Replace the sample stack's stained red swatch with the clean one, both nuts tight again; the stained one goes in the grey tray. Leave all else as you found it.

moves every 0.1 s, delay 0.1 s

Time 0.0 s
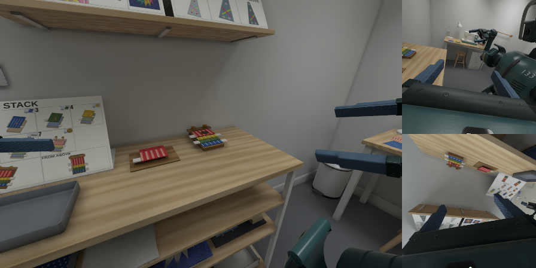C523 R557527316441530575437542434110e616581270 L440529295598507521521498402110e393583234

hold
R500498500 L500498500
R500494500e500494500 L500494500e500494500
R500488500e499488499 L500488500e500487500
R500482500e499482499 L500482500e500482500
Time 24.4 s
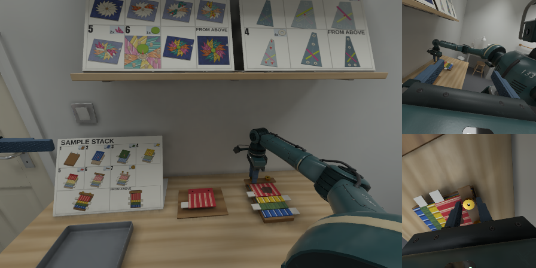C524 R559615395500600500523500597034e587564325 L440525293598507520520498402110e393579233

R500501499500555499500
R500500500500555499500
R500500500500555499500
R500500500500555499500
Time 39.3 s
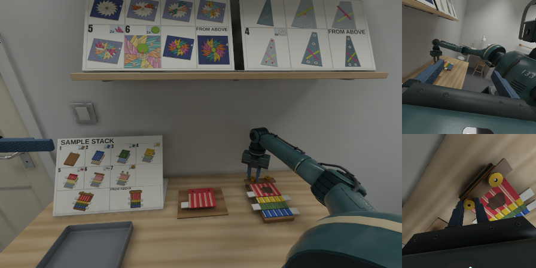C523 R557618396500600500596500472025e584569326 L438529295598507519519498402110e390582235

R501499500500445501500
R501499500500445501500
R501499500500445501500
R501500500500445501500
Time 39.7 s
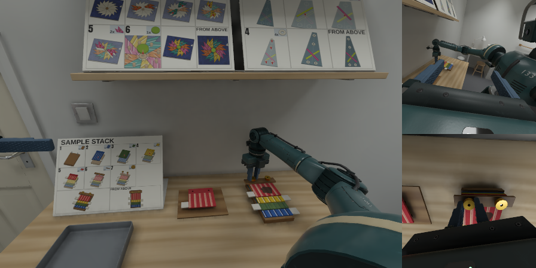C523 R557618396500600500585500552025e585568326 L438529295598507519519498402110e390582236

R501500500500445501500
R501499500500445501500e503494500
R501499500500445501500
R501499500500445501500
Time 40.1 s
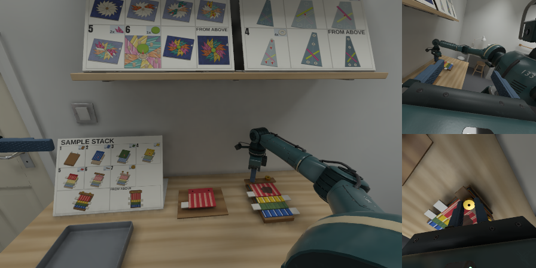C522 R558618396500600500518500598025e586566326 L438529295598507519519498402110e390582236

R501499500500444501500
R501499500500447501500
R500499500500461501500
R500499500500476501500
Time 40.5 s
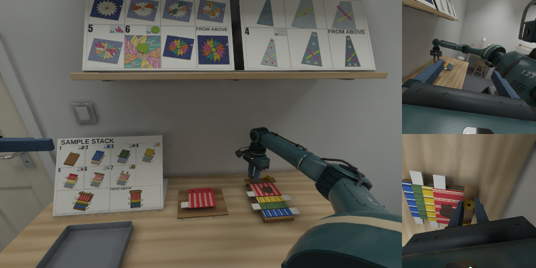C523 R558618396500600500442500582024e586566326 L438529295598507519519498402110e390582236

R500499500500488500500
R500499500500496500500
hold
hold
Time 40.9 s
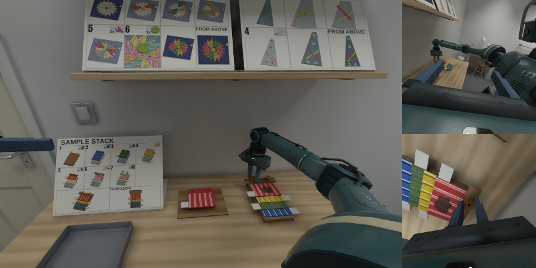C523 R558618396500600500430500572024e586566326 L438529295598507519519498402110e390582236

R499500500500508500510
R499500500500518499500
R500500500500534499500
R500500500500548499500
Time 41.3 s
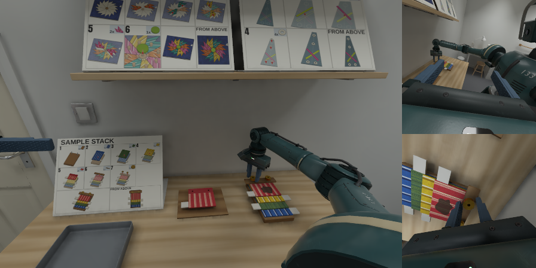C522 R557618396500600500446500584034e585566326 L438529295598507519519498402110e390582236

R500500500500553499500
R500501499500554499500e500500500
R500501499500555499500
R500500500500556499500
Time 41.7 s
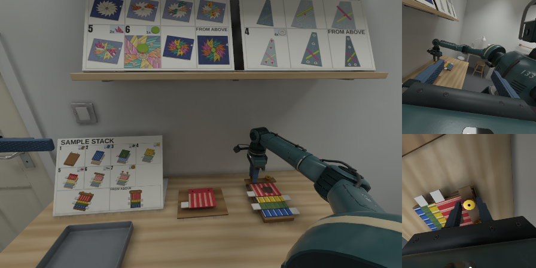C523 R558618396500600500523500597034e585567326 L438529295598507519519498402110e390582235

R500500500499555499500
R500500500499555499500
R500500500500555499500
R500500500500555499500
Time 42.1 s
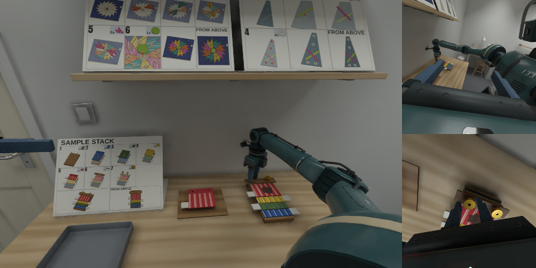C524 R559614395500600500588500548034e586565325 L440525293598507520520498402110e393579233

R500500500500554499500
R500500500500555499500e500501500
R500500500500555499500
R500500500500555499500
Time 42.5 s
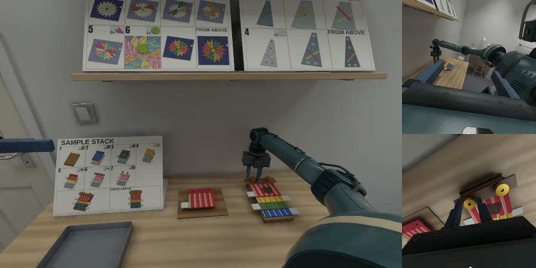C524 R559614395500600500597500477034e586566325 L440525293598507520520498402110e393579233

R500501500500555499500
R500500500500555499500
R500500500500555499500
R500500499500555499500
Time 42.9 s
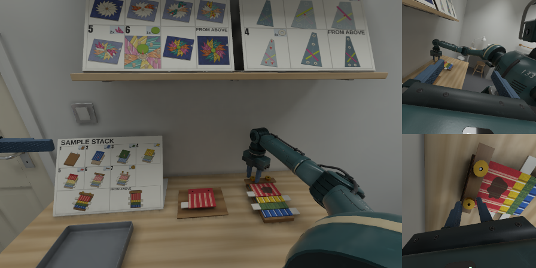C524 R559614395500600500548500412034e585568324 L440525293598507520520498402110e393579233

R500500499500555499500e500502500
R500500500500551499500
R500500501500531499500
hold
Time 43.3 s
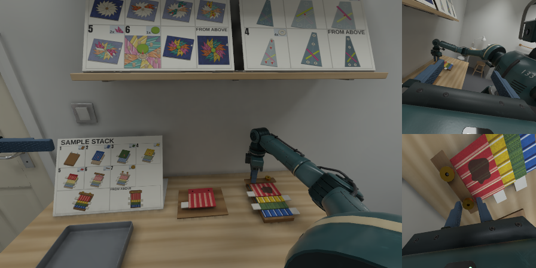C523 R558618396500600500463500407034e582573325 L438529295598507519519498402110e390582236

R500500500500502500500
R500500500500500500486
hold
hold
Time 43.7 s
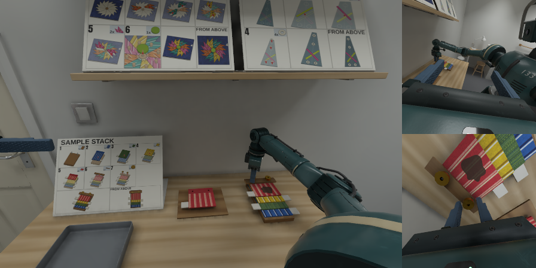C523 R558618396500600500460500409026e582573325 L438529295598507519519498402110e390582236

R500500499
R500500499500496500500
R500500499500477501494
R500500499500456501500
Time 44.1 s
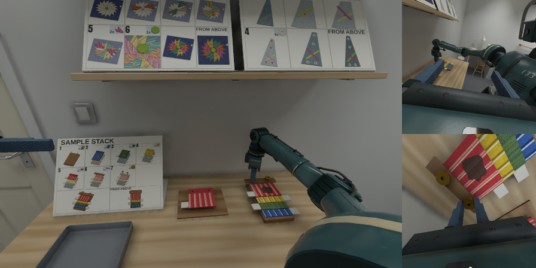C523 R558618396500600501466501406025e583573325 L438529295598507519519498402110e390582235

R500500499500446501500
R500499500499445501500
R500499500499444501500
R500499500500445501500
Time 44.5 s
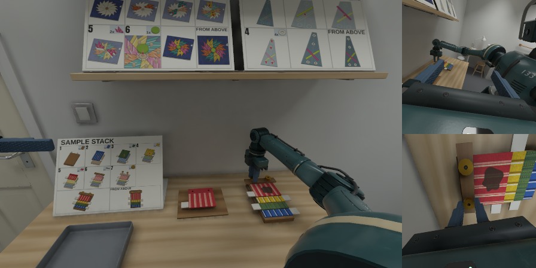C523 R558618396500600500543500410025e583571325 L438529295598507519519498402110e390582236

R500499500500445501500
R500499500500445501500
R500499500500445502500e503493501
R500499500500445502500
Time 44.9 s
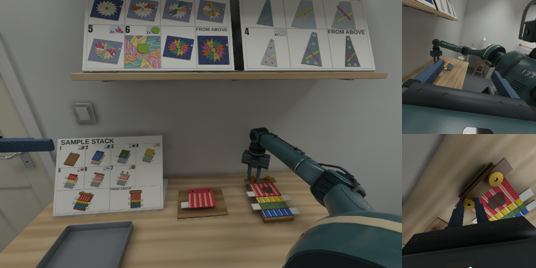C523 R558618396501600500593499463025e584570326 L438529295598507519519498402110e390582236

R499499501500445501500
R499499501501445501500
R499499500500445502500
R500499500500444502500
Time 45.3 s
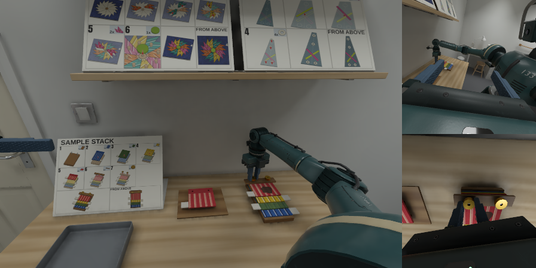C523 R558618396501600500585499553025e585568326 L438529295598507519519498402110e390582236

R499499500500445502500
R499499500500445501500
R499499500500446501500
R499499500500445502500
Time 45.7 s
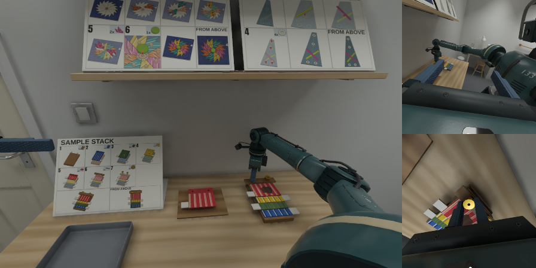C523 R558618396501600500517500598025e585567326 L438529295598507519519498402110e390582236

R499499500500445502500
R500499500500447501500e501494502
R500499500500461500500
R500499500500476500500
